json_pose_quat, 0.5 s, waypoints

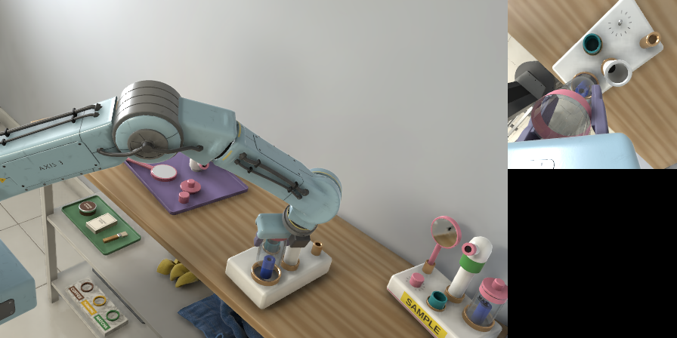R 594 -363 146, 23 34 -91, 83 -56 0, 53. Base. Camera -111 -779 818, 67 51 -53, 68 -72 17
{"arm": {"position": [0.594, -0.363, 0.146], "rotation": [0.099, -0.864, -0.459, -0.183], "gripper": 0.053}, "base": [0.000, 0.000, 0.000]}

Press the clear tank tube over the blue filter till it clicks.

{"arm": {"position": [0.594, -0.363, 0.123], "rotation": [0.098, -0.865, -0.458, -0.182], "gripper": 0.045}}
